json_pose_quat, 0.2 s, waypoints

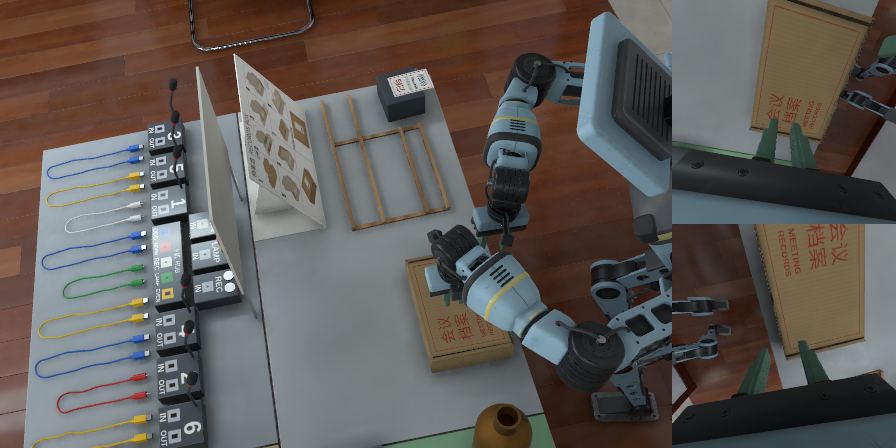R 481 86 939, 10 9 -99, 96 27 12, 40. L 568 236 962, -1 0 -100, -97 -25 1, 18. Base. Camera 609 991 2407, 13 -54 -83, -99 -9 -10
{"right": {"position": [0.481, 0.086, 0.939], "rotation": [0.014, 0.602, 0.796, 0.067], "gripper": 0.040}, "left": {"position": [0.568, 0.236, 0.962], "rotation": [0.005, 0.792, -0.611, -0.003], "gripper": 0.018}, "base": [0.000, 0.000, 0.000]}

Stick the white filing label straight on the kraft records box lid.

{"right": {"position": [0.501, 0.074, 0.948], "rotation": [-0.027, 0.589, 0.802, 0.100]}, "left": {"position": [0.568, 0.235, 0.961]}}
